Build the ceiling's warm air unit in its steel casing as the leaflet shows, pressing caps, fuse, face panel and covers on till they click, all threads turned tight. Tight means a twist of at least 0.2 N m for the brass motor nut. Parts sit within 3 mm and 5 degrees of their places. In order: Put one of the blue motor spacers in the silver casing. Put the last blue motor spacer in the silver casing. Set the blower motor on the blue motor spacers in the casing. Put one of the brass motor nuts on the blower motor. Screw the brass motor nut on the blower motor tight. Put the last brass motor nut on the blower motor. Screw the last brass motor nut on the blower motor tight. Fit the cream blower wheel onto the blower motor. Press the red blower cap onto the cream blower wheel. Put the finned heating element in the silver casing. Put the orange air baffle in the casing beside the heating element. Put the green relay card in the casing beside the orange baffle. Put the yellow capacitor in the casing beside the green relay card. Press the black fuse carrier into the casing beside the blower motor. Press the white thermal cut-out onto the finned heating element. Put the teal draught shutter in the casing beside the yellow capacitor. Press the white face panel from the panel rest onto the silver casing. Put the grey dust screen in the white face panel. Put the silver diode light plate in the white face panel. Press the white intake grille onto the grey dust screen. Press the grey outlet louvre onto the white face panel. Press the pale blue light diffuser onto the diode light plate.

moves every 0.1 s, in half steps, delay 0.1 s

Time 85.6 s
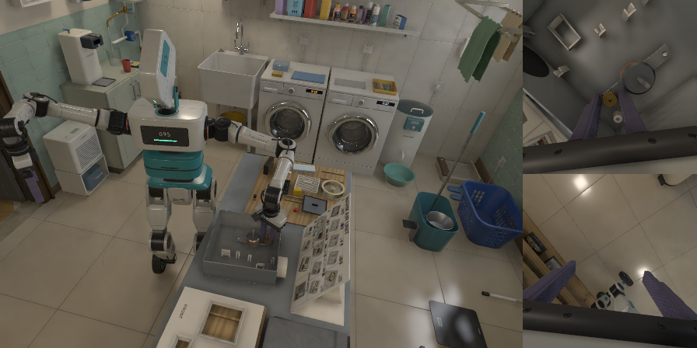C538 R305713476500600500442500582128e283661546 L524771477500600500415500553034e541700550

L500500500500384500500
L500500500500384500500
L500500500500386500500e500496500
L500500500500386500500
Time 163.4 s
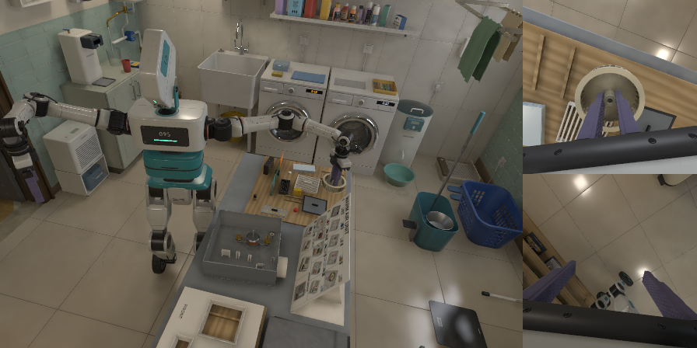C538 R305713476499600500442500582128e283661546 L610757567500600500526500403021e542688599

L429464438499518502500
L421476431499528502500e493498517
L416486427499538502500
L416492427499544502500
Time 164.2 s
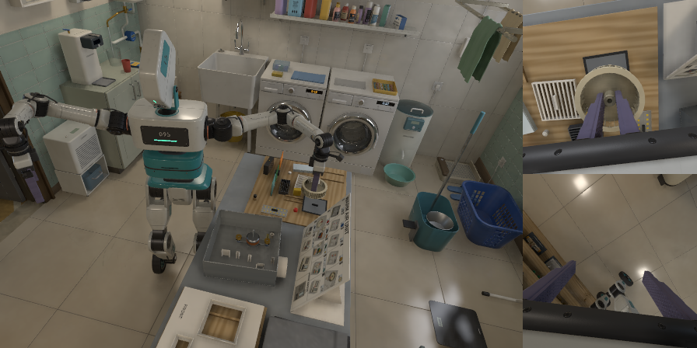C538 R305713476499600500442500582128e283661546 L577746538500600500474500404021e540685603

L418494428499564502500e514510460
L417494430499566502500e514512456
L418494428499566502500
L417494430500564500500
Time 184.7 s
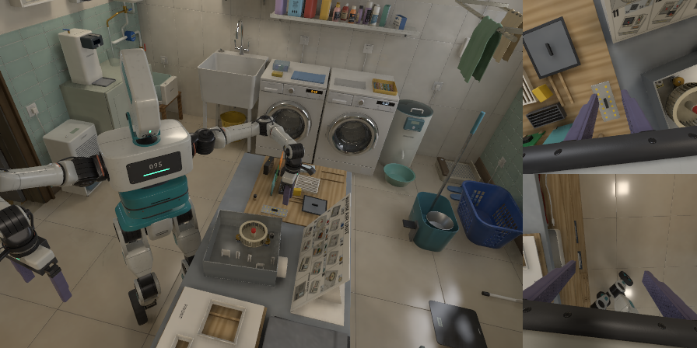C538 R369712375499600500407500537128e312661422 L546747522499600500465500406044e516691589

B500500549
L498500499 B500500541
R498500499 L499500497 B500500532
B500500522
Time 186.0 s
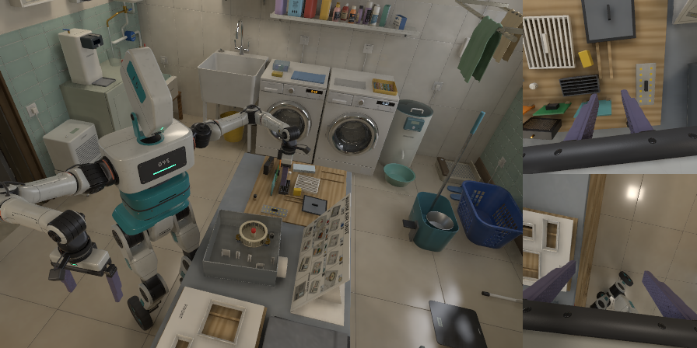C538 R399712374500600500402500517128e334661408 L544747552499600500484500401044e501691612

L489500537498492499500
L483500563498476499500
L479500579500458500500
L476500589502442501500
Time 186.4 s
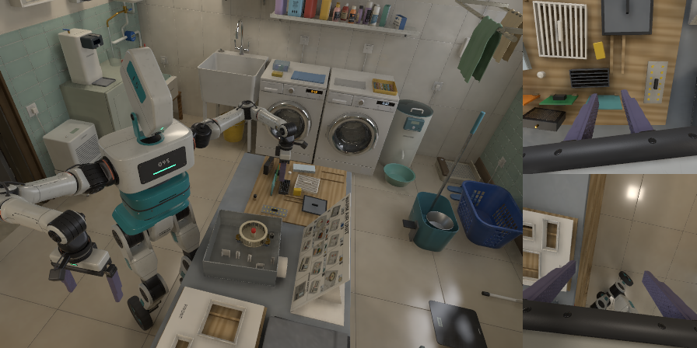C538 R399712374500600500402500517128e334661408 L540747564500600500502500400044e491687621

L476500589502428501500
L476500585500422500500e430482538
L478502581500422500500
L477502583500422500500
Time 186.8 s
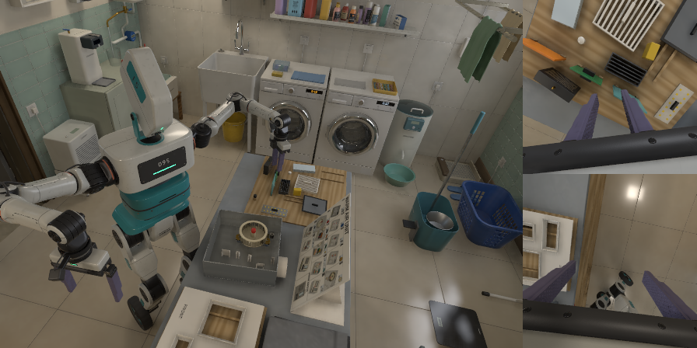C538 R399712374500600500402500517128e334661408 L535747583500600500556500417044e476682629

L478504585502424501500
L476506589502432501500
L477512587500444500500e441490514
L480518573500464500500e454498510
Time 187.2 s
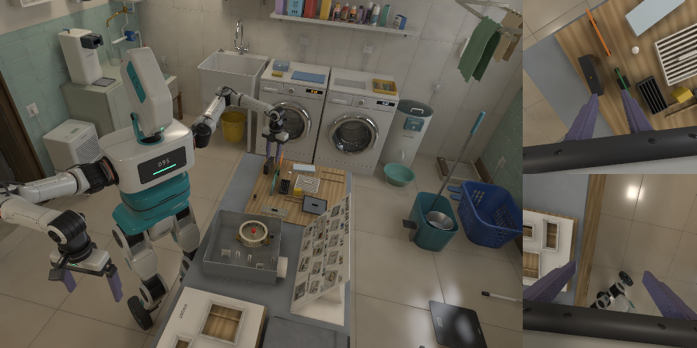C538 R399713374500600500402500517128e334661408 L531748600500600500588500452044e465678633

L486524553502484501500e469502507
L491528529502494501500
L496528512
L500518504
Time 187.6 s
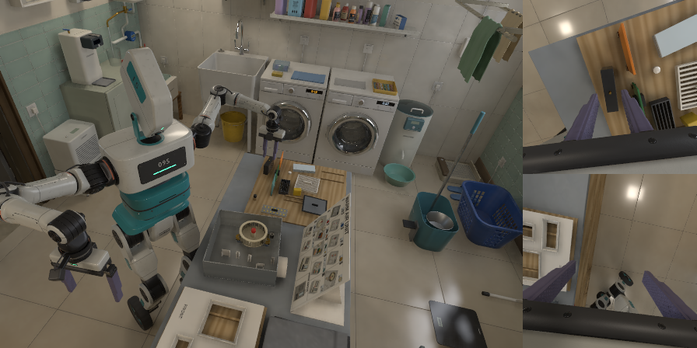C538 R399712374500600500402500517128e334661408 L528754610500600500593500463044e457678634

hold
hold
hold
L501510498
L501524498500502500500
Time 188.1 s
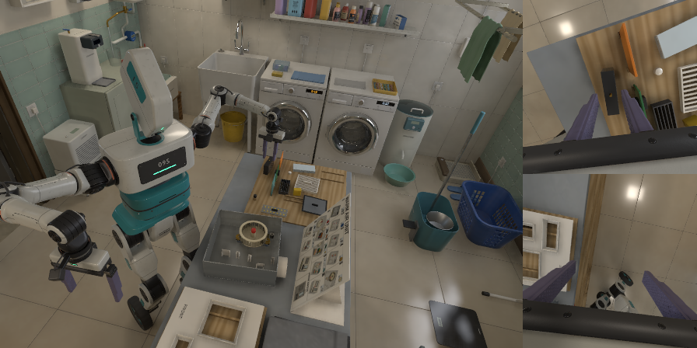C538 R399712374500600500402500517128e334661408 L528755610500600500593500463044e458678634

L501534498
L501536498
L500530500
L502522501
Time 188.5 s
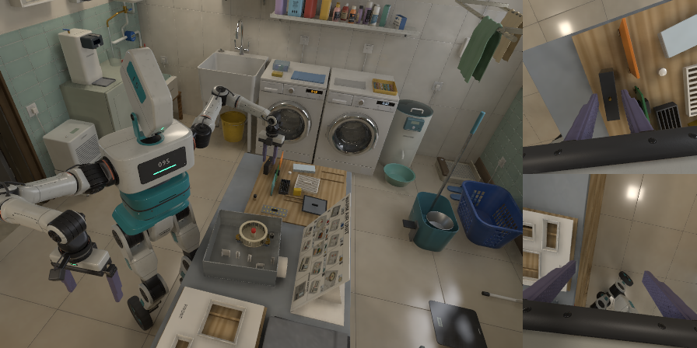C538 R399712374500600500402500517128e334661408 L528763610500600500593500462044e459679634

L500512500
hold
hold
hold
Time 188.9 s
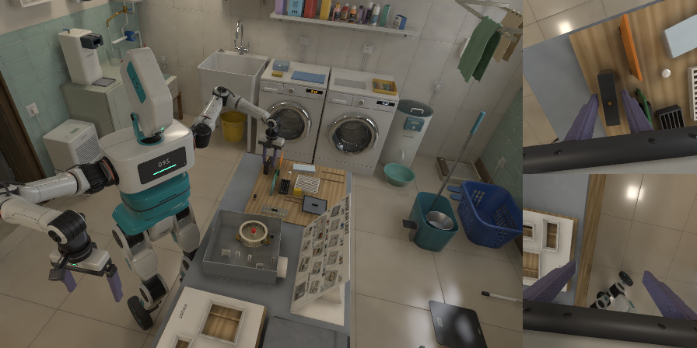C538 R399712374500600500402500517128e334661408 L528765610500600500593500462044e460679634

L500500500500500500460
L500500500500500500460
L500500500500500500460
hold
L500500500500500500460
hold
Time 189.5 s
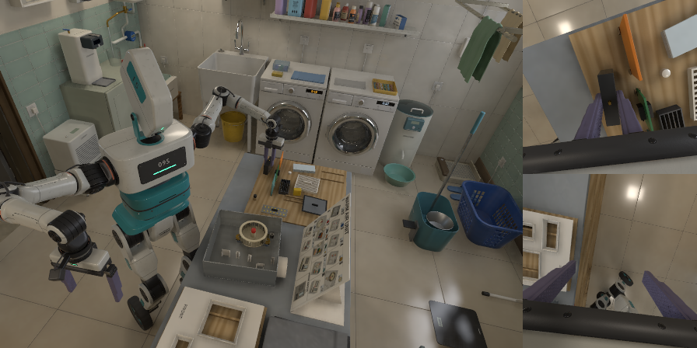C538 R399712374500600500402500517128e334661408 L528765610500600500593500462026e460679634

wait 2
L500490500e494508503
L500472500e489502503
L502448501499500497500e488492501
L500424500e487488500
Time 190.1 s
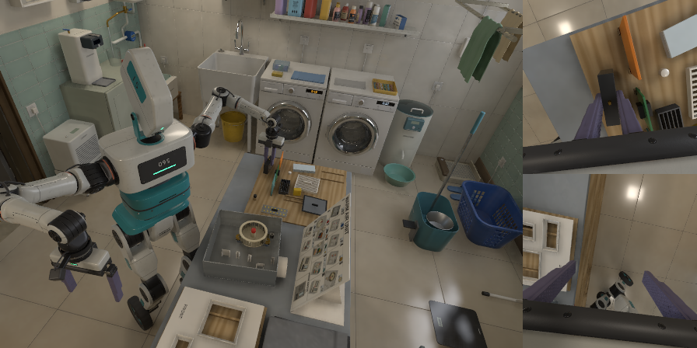C538 R399712374500600499402500517128e334661408 L528763610500600500593500462026e459680634

L499412488e494488499
L498414470500502500500
L495428445500506500500
L490448420500512500500
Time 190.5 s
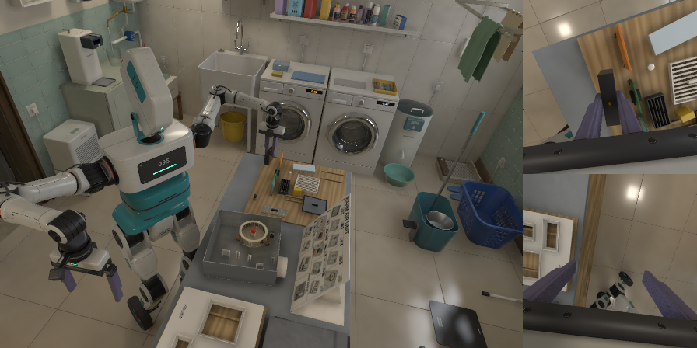C538 R399712374500600499402500517128e334661408 L528743605501600500592499461026e458676634

L488468406499518502500
L486482398499528502500e551510488
L482492396500536500500e558516485
L479496397500544500500e561516482
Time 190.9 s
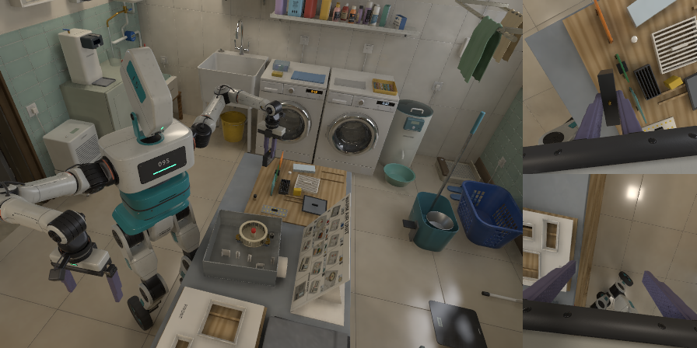C538 R399713374500600500402500517128e334661408 L525737587500600500586500449026e465677632

L477500398499550502500e569518475
L475500397497556501500e572522470
L472500398498562499500e579532460
L471500397500566500500e586534452
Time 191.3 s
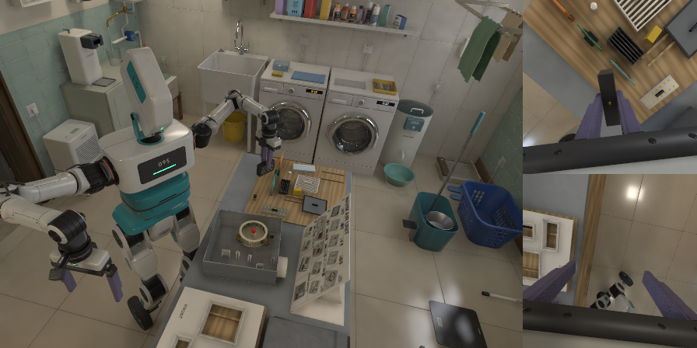C538 R399712374500600499402500517128e334661408 L521737565500600500561500421026e480681627

L470500398499570502500e591540437
L467500399499572502500e589548425
L467498399498574499500
L466500401500576500500
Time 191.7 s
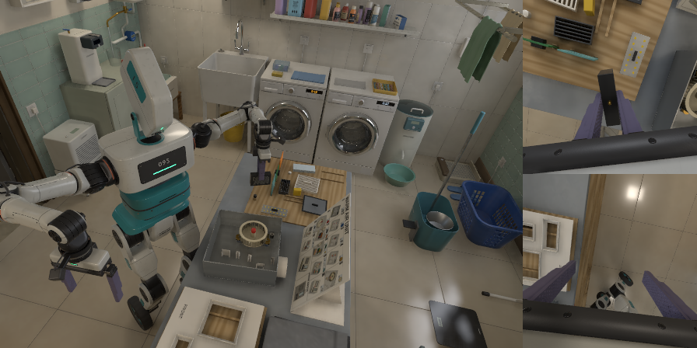C538 R399712374500600499402500517128e334661408 L514737542500600500513500401026e500690613

L464500400499578502500
L462500399499576502500e557520390
L462498401500576500500e545490397
L462498399498574499500e534466400
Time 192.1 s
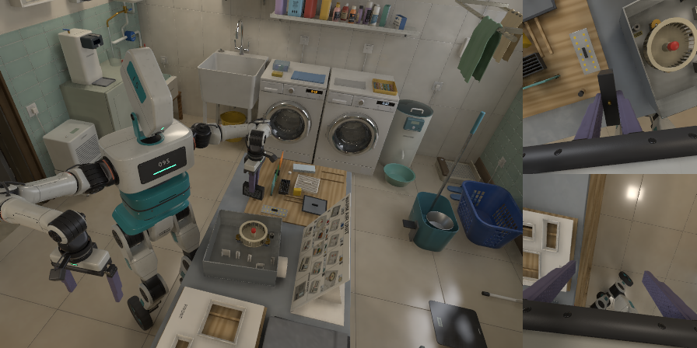C538 R399713374500600499402500517128e334661408 L505737517500600501449501414026e518697583

Re498502499 L462500401497572501500e522460406
L462500401497570501500e513460401
L462498401497564501500e507470400
L462500401499560502500e498466400
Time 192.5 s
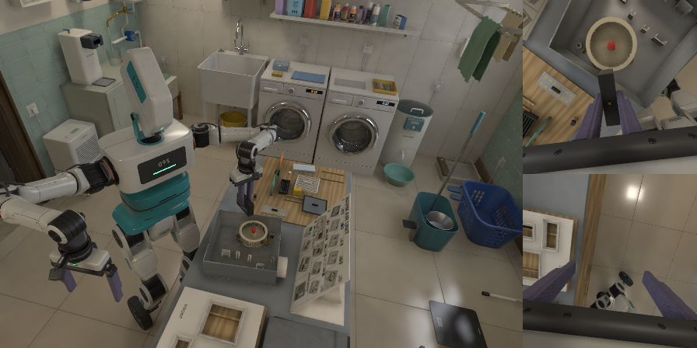C538 R399712374500600499402500517128e334661408 L498737498501600501414501448026e522690566

L463500402499556502500e491476401
L464498400498550499500e483486399
L464502400497542501500
L464508400497534501500
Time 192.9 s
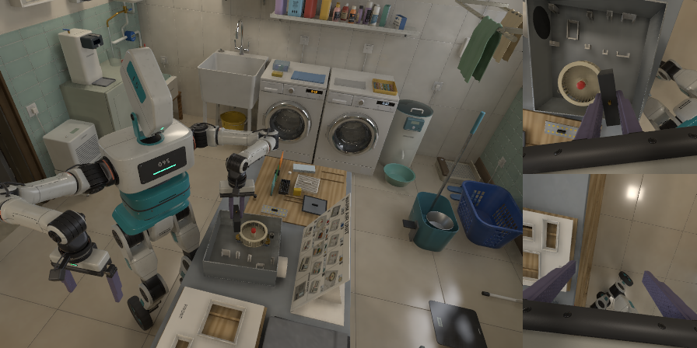C538 R399713374500600500402500517128e334661408 L489738477501600501401501489026e520685543

L465520403497526501500
L469536409497518501500
L477548427497510501500
L487558452
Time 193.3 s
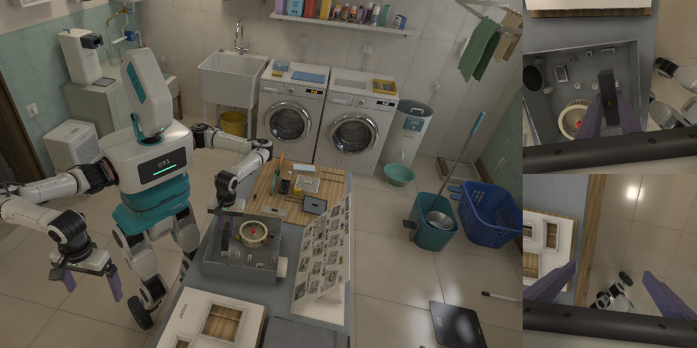C538 R399713374500600499402500517128e334662408 L481744453501600501401501512026e511688519

L493556474
L498544490
L499528497
hold
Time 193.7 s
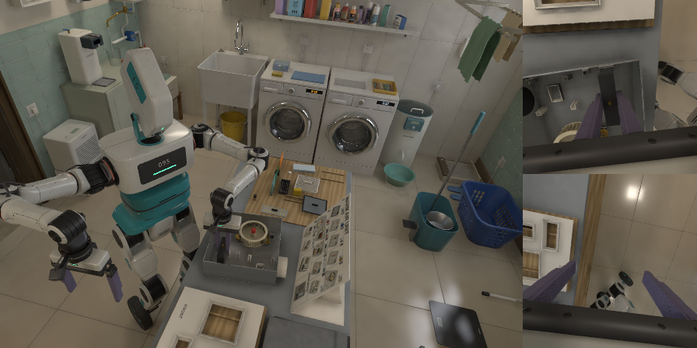C538 R399712374500600499402500517128e334662408 L480754448501600500401501512026e510692517

L500500500500500500500
hold
hold
L502502501
L502506501
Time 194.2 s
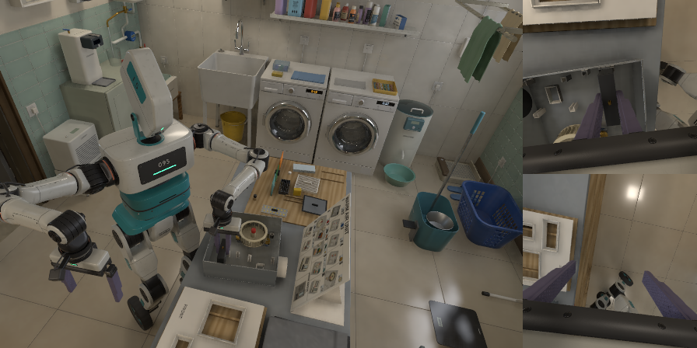C538 R399713374500600500402500517128e334662408 L480755448501600500401501512026e510693517

L501508503501500503500
L502510501
L502510501
L500510500
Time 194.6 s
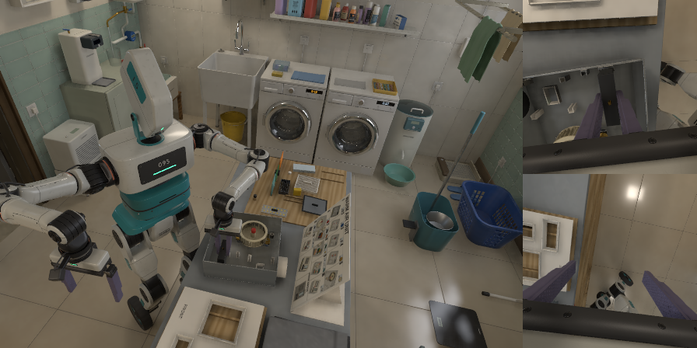C538 R399713374500600500402500517128e334662408 L480757449499600500401499512026e510694518

L500508500
L500510500
L500510500
L499510502
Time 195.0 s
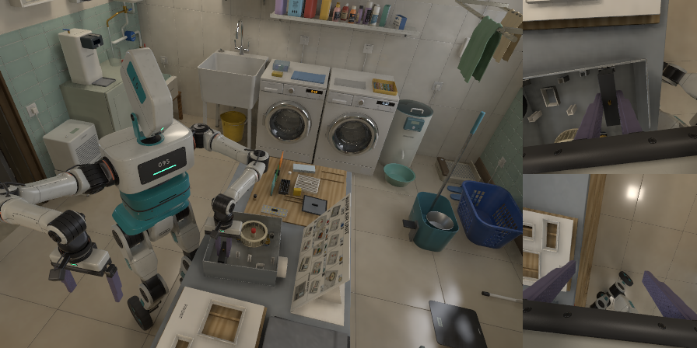C538 R399713374500600500402500517128e334662408 L480760449500600500401500512026e510696518

L499508502
L500508500
L500508500
L500510500
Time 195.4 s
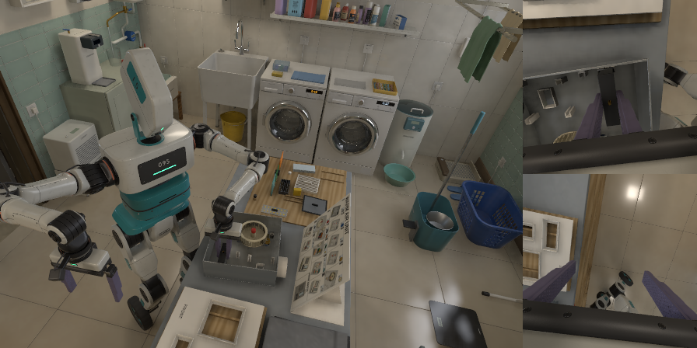C538 R399713374500600500402500517128e334662408 L480762449499600500401499512026e510697518

L500510500
L500510500
L500510500
L499510502
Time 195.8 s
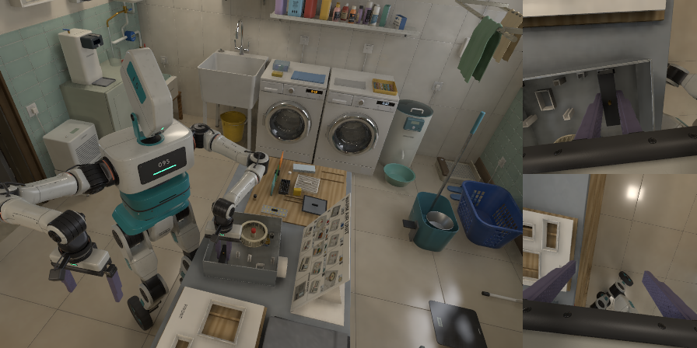C538 R399713374500600500402500517128e334662408 L480765449500600500401500512026e510698518

L499506502
L500502500
L500500500
hold
hold
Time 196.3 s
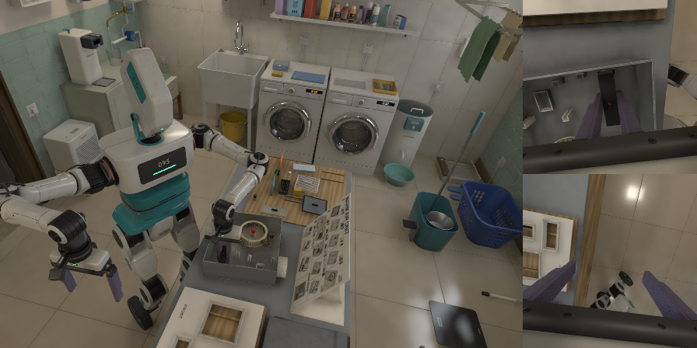C538 R399712374500600500402500517128e334662408 L480766449500600500401500512026e510699518

L500502500500500500510
hold
hold
hold
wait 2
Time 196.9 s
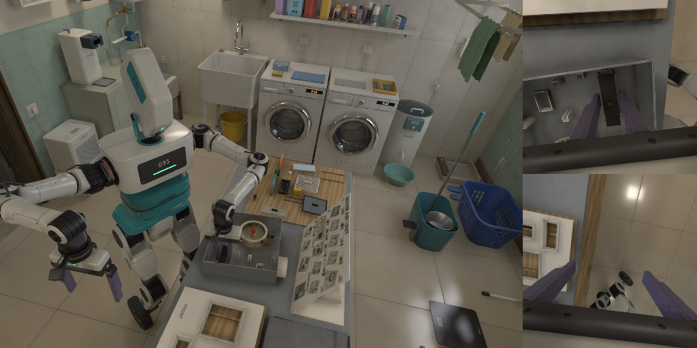C538 R399713374500600500402500517128e334662408 L480766449500600500401500512036e510699518

L500492500
L500476500501500498500
L501456503
L501436507
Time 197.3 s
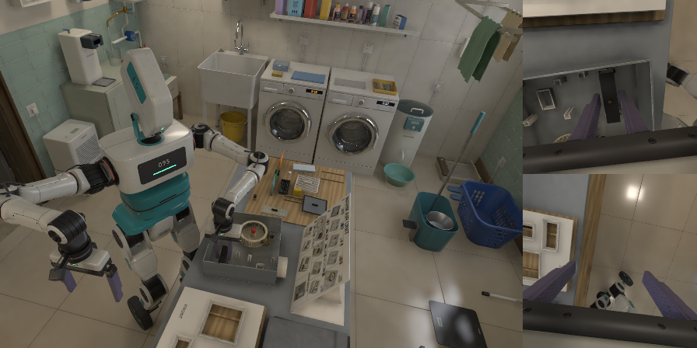C538 R399712374500600500402500517128e334662408 L480763449500600500401500512036e510698518

L510430523500498500500
L521440554502496501500
L530456581502490501500
L536474595500482500500
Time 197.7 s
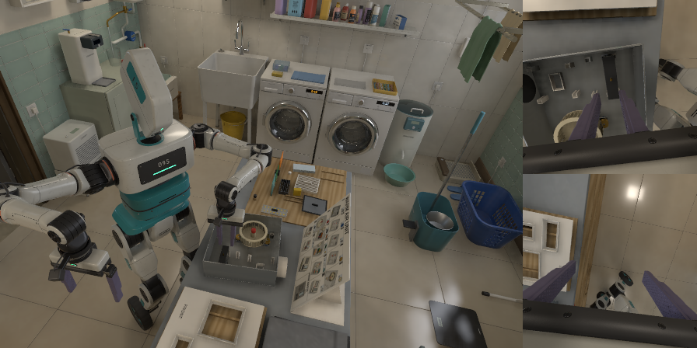C538 R399713374500600500402500517128e334662408 L484749457500600500400500510036e513691523

L538488599502474501500
L538496601502466501500
L537500603502458501500
L538500604502452501500
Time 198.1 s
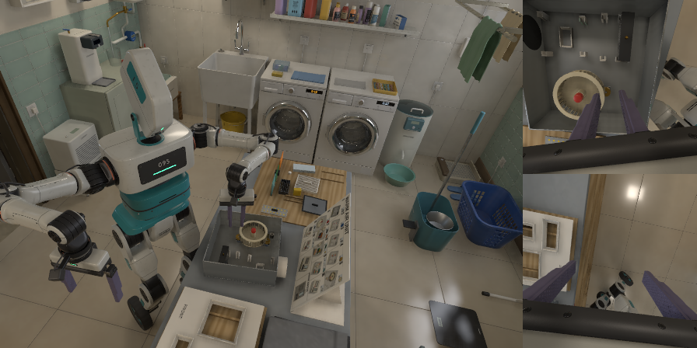C538 R399713374500600500402500517128e334662408 L492746479500600500401500488036e520690544

L538502604502446501500
L538502604503442499500e494498612
L539502602503438499500e485496616
L539500602502434501500
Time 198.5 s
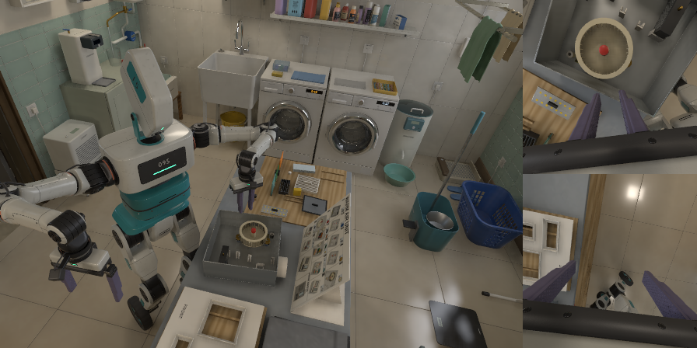C538 R399712374500600500402500517128e334661408 L500746501501600500414500449036e521691569

L537502603502430501500
L538500601502428501500
L538500601503426499500
L539500602503426499500
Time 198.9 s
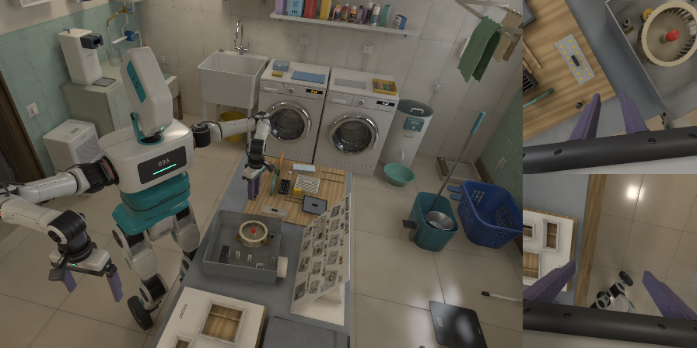C538 R399713374500600500402500517128e334661408 L510746526500600500459500409036e510692601

L539500602503426499500
L538500601502426501500
L538500601501426498500e430506569
L539500602501426498500e431508559
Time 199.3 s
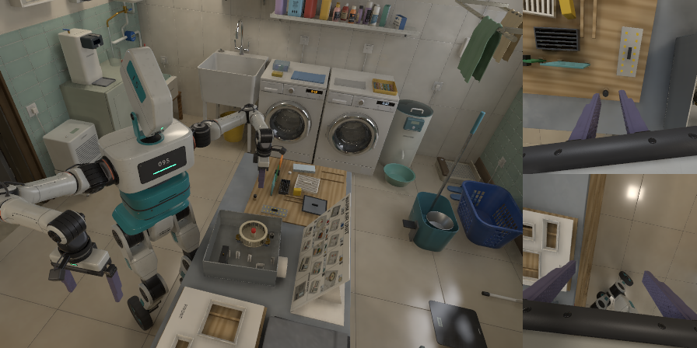C538 R399713374500600500402500517128e334661408 L518746549500600500515500401036e494692619

L538500601501428498500e434506549
L538500601503432499500e438504540
L539500602503434499500e444504529
L539500602500438500500e451504524
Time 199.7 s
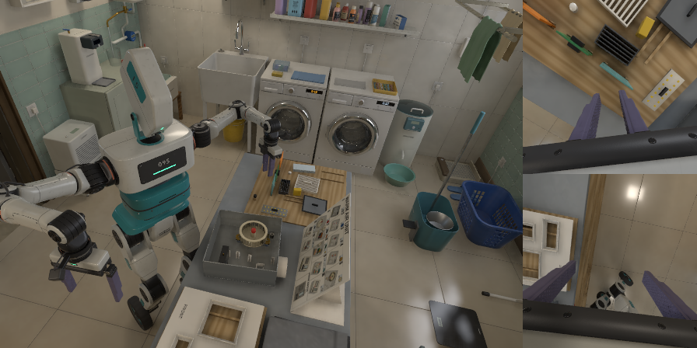C538 R399712374500600500402500517128e334661408 L527746571500600500564500423036e480694628

L538500599500442500500e458502521
L538500601503448499500
L538500601503454499500e472484510
L540500600501458498500e478478507
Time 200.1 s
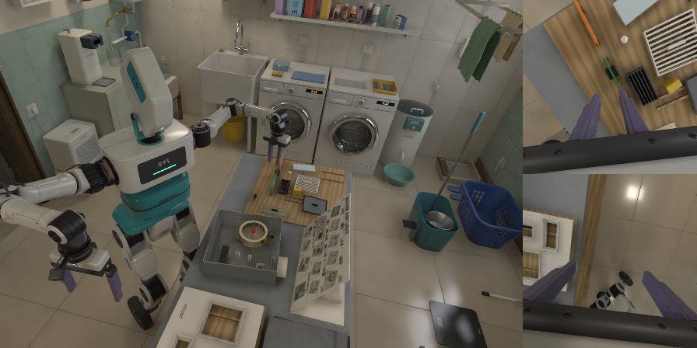C538 R399713374500600500402500517128e334661408 L534746591499600500587501451036e473694631

L540502600501464498500e489484503
L538506599503474499500e497496501
L537510594503482499500e505500498
L531520579501490498500
